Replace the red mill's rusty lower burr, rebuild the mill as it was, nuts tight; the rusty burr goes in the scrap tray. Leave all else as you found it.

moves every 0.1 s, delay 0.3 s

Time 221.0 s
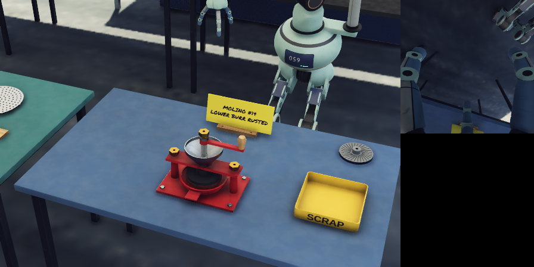C535 R524777854500600499591500460142t500418647i571541647m429541647e599681883

hold
R500498500
R500493500e500493501
R500486500e500486501
R500481500e500481501
R500477500e501480502
R500475500e501479502
R500477499e500479501
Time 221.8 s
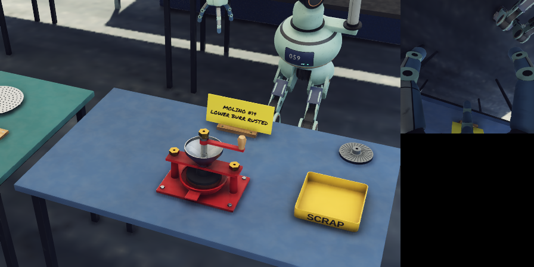C535 R524772854500600499591500460142t500418647i571541647m429541647e599678883

R499479499e499479500
R499479499e499478500
R500477500e500477501
R500478500e500477501
R500477499e500476501
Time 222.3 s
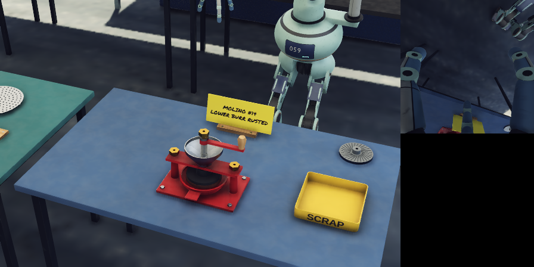C535 R524760854500600499591500460142t500418647i571541647m429541647e599667884

R500480499499500500500e499476500
R500480499e499476500
R499480500e498476500
R500482500e497476500
R501485501501500500500e496476499
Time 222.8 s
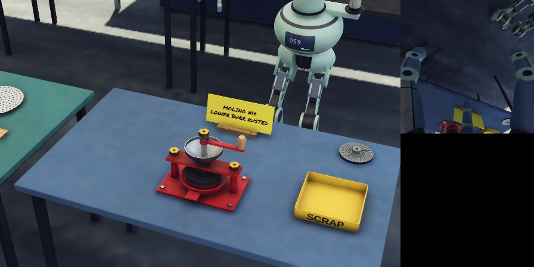C535 R524748853500600499591500460142t500418647i571541647m429541647e599654884

R501491501e496480499
R500499501
hold
hold
R501497501500500500500
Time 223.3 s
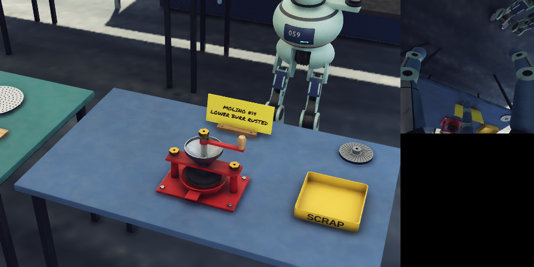C535 R524740853499600499591500460142t500418647i571541647m429541647e598642884

hold
B501500500
B505500500
B512501501
B520501501
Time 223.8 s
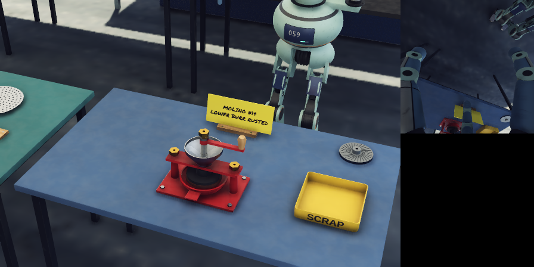C535 R524741854500600500591500460142t500418647i571541647m429541647e597642884

B528501501
B535501501
R499500499 B541502502
B547503502
B553503502
